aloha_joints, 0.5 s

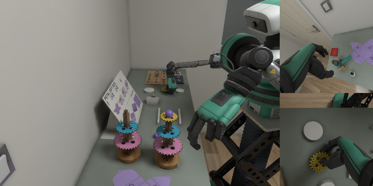R joints -22 60 26 73 -114 82 31, 263 -685 24, 29 -49 -82, -41 71 -57, 22, tips 15 28 124, 24 65 125, 7 65 125, -10 40 66, -21 39 60. L joints 57 71 -21 114 63 -102 45, 459 379 407, 0 -2 -100, -93 -36 0, 59, tips 15 -10 124, 24 -84 126, 6 -84 126, -10 -40 66, -21 -39 60. Torso joints 325. Base. Camera 676 780 751, -11 -89 -44, -99 14 -3
[0.993, 1.240, -0.365, 1.985, 1.093, -1.774, 0.790, 0.61, 0.015, -0.010, 0.124, 0.024, -0.084, 0.126, 0.006, -0.084, 0.126, -0.010, -0.040, 0.066, -0.021, -0.039, 0.060, -0.383, 1.041, 0.452, 1.267, -1.994, 1.424, 0.545, 0.23, 0.015, 0.028, 0.124, 0.024, 0.065, 0.125, 0.007, 0.065, 0.125, -0.010, 0.040, 0.066, -0.021, 0.039, 0.060, 0.325, 0.000, 0.000, 0.000]

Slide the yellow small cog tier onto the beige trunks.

[0.992, 1.241, -0.365, 1.985, 1.094, -1.774, 0.790, 0.61, 0.015, -0.010, 0.124, 0.024, -0.084, 0.126, 0.006, -0.084, 0.126, -0.010, -0.040, 0.066, -0.021, -0.039, 0.059, -0.374, 1.043, 0.444, 1.259, -1.993, 1.422, 0.542, 0.15, 0.015, 0.032, 0.124, 0.024, 0.061, 0.125, 0.007, 0.060, 0.125, -0.010, 0.041, 0.065, -0.021, 0.039, 0.059, 0.325, 0.000, 0.000, 0.000]
